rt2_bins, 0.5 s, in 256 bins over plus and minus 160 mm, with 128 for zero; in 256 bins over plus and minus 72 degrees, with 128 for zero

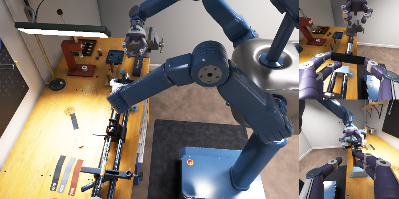R 598 -157 1185, -3 96 -27, 100 2 -3, 32, tips 0 -25 145, 12 24 146, -12 24 146. L 609 -9 1140, 6 -85 -52, -100 -6 -1, 62, tips 0 43 145, 12 -48 147, -12 -24 145. Camera 452 686 1860, 6 -65 -76, -100 -9 0

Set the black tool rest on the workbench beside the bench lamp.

0 137 136 107 133 126 126 189 128 128 128 128 128 128 128 128 128 131 91 121 123 136 128 160 128 128 128 128 128 128 128 128 128
